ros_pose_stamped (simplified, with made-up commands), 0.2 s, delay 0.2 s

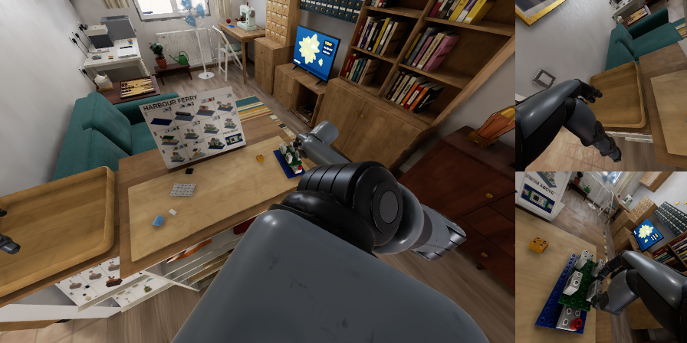R 230 -646 101, 2 -3 -100, 62 -79 4, 14, tips 16 25 123, 25 66 125, 6 45 63, -14 43 56. L 597 107 312, 0 0 -100, -100 0 0, 96, tips 17 13 122, 29 -106 123, 6 -107 125, -18 -107 121. Base. Head -58 51. Camera 91 -65 656, 34 -53 -78, -85 -53 0
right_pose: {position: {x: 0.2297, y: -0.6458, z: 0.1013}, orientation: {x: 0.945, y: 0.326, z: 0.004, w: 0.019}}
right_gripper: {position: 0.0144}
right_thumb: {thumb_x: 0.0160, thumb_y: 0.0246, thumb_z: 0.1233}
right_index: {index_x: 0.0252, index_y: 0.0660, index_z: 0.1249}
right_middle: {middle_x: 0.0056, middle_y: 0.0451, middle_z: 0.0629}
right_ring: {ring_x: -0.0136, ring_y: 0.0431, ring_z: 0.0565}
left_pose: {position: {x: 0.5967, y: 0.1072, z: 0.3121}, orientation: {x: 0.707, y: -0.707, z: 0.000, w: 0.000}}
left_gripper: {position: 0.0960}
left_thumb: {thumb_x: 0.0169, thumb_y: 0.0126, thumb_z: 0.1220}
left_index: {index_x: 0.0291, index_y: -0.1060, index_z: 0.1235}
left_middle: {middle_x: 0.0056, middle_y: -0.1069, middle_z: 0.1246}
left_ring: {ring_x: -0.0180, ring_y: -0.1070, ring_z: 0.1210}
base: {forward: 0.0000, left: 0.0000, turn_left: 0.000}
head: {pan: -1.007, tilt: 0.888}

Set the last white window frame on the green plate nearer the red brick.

right_pose: {position: {x: 0.2288, y: -0.6451, z: 0.0972}, orientation: {x: 0.945, y: 0.326, z: 0.004, w: 0.015}}
right_gripper: {position: 0.0004}
right_thumb: {thumb_x: 0.0220, thumb_y: 0.0526, thumb_z: 0.1143}
right_index: {index_x: 0.0232, index_y: 0.0380, index_z: 0.1129}
right_middle: {middle_x: 0.0056, middle_y: 0.0446, middle_z: 0.0636}
right_ring: {ring_x: -0.0135, ring_y: 0.0432, ring_z: 0.0565}
left_pose: {position: {x: 0.5969, y: 0.1075, z: 0.3120}, orientation: {x: 0.707, y: -0.707, z: 0.000, w: 0.000}}
